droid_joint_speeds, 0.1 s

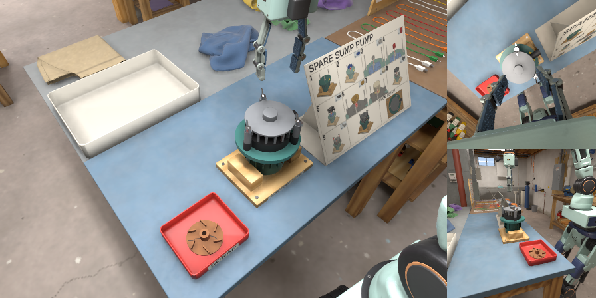R joints 11 16 1 92 0 71 1, 503 -82 331, 1 0 -100, -18 -98 0, 69. Torso joints 397. Base. Camera 65 292 724, 57 -30 -76, -50 -87 -3

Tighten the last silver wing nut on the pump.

done
